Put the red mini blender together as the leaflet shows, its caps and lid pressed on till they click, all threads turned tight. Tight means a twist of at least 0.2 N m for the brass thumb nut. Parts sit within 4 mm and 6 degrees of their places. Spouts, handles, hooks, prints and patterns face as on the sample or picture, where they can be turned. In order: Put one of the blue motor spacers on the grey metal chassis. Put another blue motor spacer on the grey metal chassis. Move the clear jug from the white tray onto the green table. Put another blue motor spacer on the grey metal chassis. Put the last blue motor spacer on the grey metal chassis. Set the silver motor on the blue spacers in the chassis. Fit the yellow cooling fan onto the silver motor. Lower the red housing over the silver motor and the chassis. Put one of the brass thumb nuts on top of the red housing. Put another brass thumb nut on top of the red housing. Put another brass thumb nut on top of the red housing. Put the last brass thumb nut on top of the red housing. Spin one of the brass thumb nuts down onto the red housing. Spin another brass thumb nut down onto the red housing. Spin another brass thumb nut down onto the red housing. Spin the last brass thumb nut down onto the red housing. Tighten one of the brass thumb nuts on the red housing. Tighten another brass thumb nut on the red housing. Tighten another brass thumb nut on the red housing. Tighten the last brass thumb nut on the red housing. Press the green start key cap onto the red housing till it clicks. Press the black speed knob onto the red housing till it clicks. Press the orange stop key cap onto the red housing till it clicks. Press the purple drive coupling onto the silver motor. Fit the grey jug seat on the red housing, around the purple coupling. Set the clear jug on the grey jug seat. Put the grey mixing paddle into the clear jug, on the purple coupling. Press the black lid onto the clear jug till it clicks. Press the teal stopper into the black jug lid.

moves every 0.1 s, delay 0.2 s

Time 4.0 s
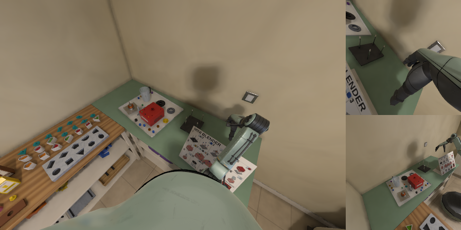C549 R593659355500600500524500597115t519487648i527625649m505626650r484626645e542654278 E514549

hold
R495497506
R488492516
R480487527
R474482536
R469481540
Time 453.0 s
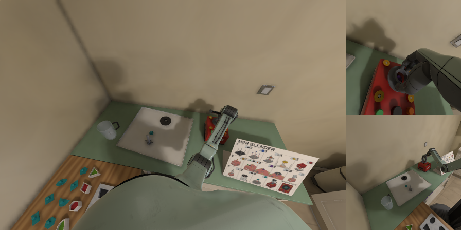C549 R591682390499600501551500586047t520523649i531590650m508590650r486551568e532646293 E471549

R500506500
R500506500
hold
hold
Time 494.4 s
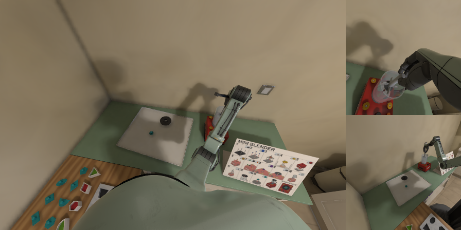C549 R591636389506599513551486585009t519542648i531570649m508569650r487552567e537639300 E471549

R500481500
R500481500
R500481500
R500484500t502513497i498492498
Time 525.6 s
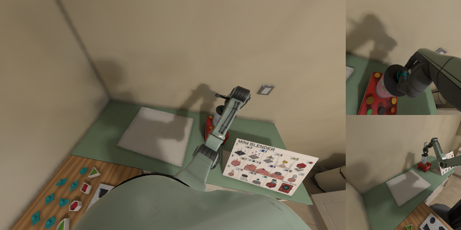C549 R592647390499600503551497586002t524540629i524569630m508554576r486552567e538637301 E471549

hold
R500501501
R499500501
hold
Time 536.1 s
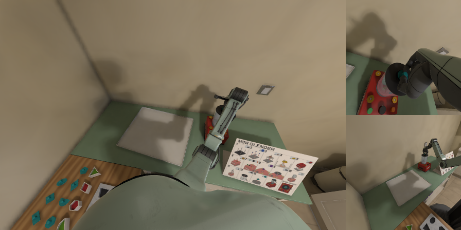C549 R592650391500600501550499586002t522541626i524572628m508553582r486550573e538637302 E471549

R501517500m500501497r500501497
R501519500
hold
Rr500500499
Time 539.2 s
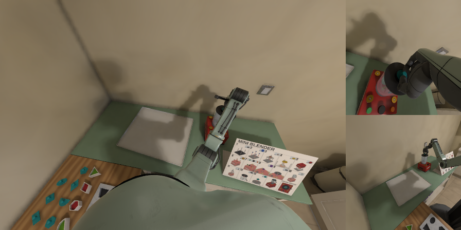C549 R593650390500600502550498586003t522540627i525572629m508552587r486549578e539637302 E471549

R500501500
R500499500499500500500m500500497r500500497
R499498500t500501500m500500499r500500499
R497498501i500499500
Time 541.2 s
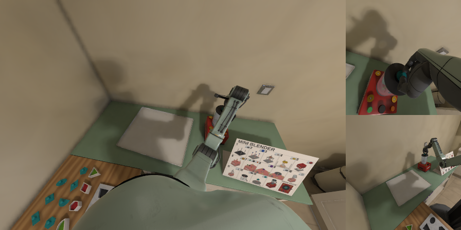C549 R592649390500600500550500586002t522540629i524571630m508552586r486549577e538636302 E471549

R500497499t501505498m500500496r500500497
R500495499r500501497
R500495500i501495498m500500496r500501497
Rt501507497i501494497r500501497
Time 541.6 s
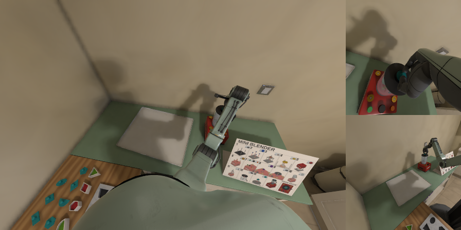C549 R592648390500600500550500586002t522541629i524571630m508552581r487549573e538636302 E471549

Ri501493496m500501497r500501497
Rt501509496i501492496r500501497
Rt501510495i502491495m500502499r500501498
Ri502490495m500501499
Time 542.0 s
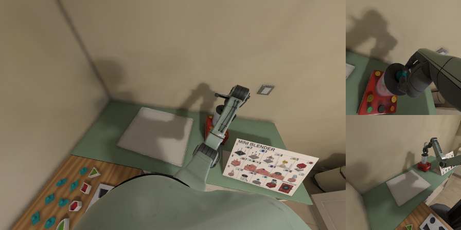C549 R592648390500600500550500586002t522541629i524570630m508553577r486551569e538636302 E471549

Rt501510495
R499500499
R499501499
R499502500t501507497i501493497
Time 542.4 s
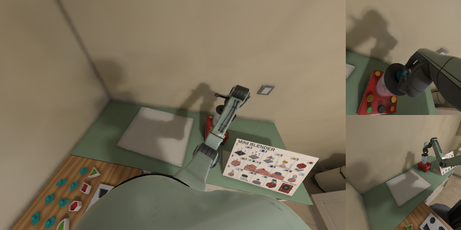C549 R592648390500600500550500586002t522541629i524570631m508554576r486551568e538636302 E471549

R500502500t501504498i501496498
hold
hold
R499501500t500505498
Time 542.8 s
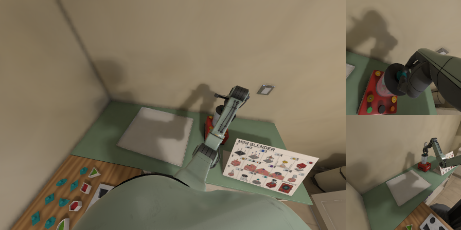C549 R592649390500600500550500586002t522541629i524570631m508554576r486551568e538636302 E471549

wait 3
R500502500
hold
Rt501505498i501495498
Rt501506497i501494497
Rt501507497i501493497
Rt501508497i501493496
Rt500504499i500496499
Rt500499500i500500501
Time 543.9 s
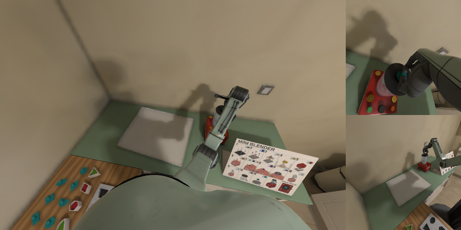C549 R592649390500600500550500586002t522541628i525570630m508554576r486551568e538637302 E471549

Ri500501500
Rt500499500
Ri500501500
Rt500499500i500502500
Rt501494501i500507500m500500501r500499501
Rt501490501i499510500m500499506r500498506
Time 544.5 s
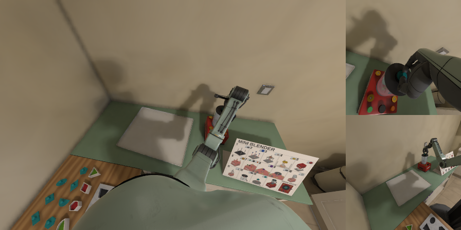C549 R592649390500600500550500586005t522539629i525571630m508554576r486551568e538637302 E471549

Rt501487501i498511500m500499507r500497508
Rt500492499i498508500m500500507r500498508
Rt500495499m500500507r500499506
Rt500500499m500500506
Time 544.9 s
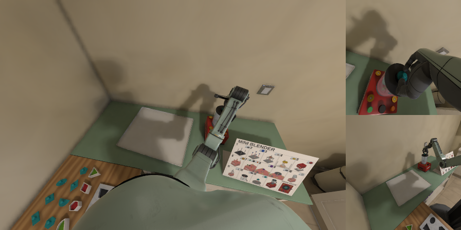C549 R592649390500600500550500586019t522529629i524582630m508553581r487549573e538637302 E471549

Rt500501500m500499505
Rr500500501
R501494494
R502486486
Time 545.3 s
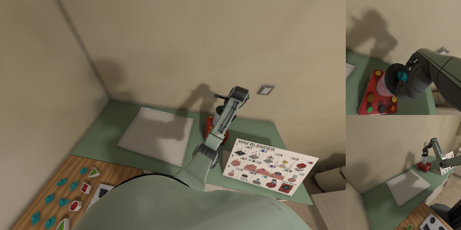C549 R592649390500600500550500586024t522526628i522586630m508553589r487548579e538637302 E471549

R504477476
R505469467
R507465463
R507464462
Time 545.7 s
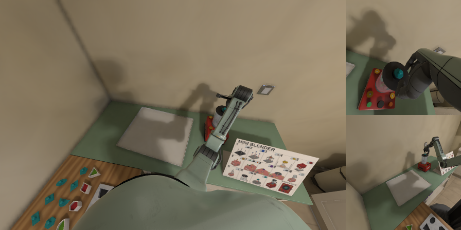C549 R593644384500600500550500586023t522527629i522586630m508552590r487548579e540637300 E471549

R505474468
R504491478
R502500489
R501501496
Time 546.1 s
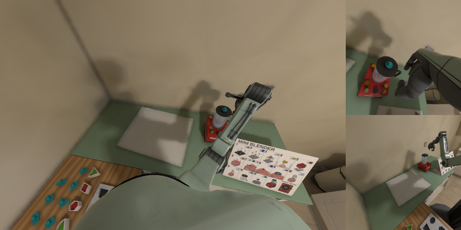C549 R595630369501600501551499586023t522527629i522586630m508552590r487548579e545636297 E471549

hold
hold
hold
hold
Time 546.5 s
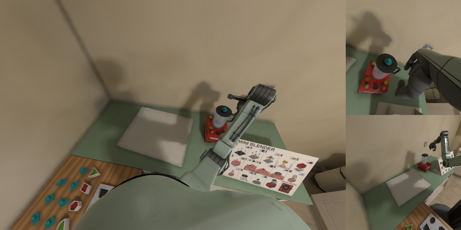C549 R596630365500600500550500586023t522527629i522586630m508552590r487548579e546637295 E471549

hold
hold
hold
hold
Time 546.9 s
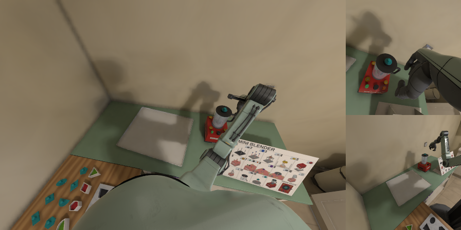C549 R596630366500600500550500586023t522527629i522586630m508552590r487548579e546636296 E471549

hold
hold
hold
hold
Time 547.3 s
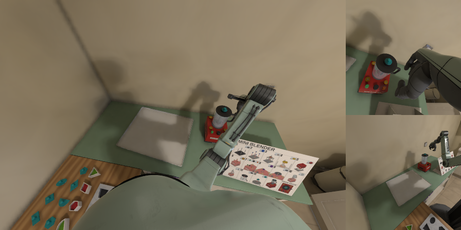C549 R596630366500600500550500586023t522527629i522586630m508552590r487548579e546636296 E471549

done
